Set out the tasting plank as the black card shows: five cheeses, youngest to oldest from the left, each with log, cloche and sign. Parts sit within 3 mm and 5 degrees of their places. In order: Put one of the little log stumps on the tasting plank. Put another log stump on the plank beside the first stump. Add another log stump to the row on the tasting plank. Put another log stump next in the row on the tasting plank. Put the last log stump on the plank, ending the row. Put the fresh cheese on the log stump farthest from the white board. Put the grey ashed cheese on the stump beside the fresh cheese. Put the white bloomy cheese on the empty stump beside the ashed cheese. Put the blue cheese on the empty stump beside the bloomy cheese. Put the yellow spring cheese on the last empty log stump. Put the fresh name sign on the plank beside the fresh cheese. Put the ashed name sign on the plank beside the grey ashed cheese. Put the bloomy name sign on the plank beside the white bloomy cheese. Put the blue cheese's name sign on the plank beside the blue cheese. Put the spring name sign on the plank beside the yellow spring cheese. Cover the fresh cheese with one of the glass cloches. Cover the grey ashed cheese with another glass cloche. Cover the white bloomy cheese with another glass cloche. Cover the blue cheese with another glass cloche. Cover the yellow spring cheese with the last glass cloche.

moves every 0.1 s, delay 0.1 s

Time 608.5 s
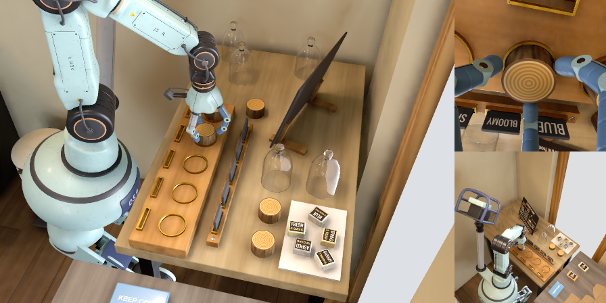C546 R486735498500600500555500583063t500459647i533519646m466520646e415624488

R512483513m498501500
R520487520
R527492526
R534498532
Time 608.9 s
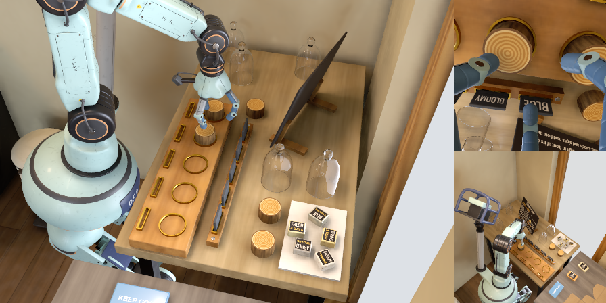C546 R493729505500600499556500583070t500457646i537521646m463522646e417624487

R539503538
R541507540
R540509540
R535511536
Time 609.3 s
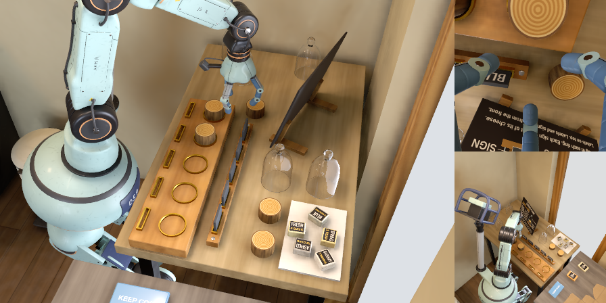C546 R512731524499600499556501583070t500457646i537521646m463522646e441628493

R529514529
R521517520
R512517511
R506511505
